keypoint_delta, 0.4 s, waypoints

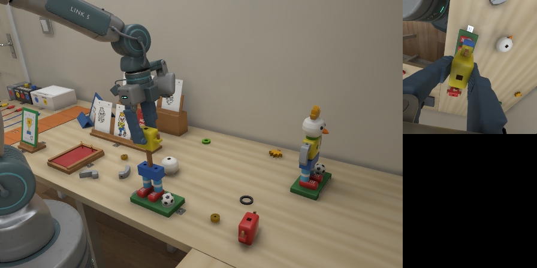R -147 370 779, 11 99 -7, 53 0 84, 33. Camera 1329, -1 43 90, 100 3 0

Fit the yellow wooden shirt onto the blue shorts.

R500550500505501509495501493
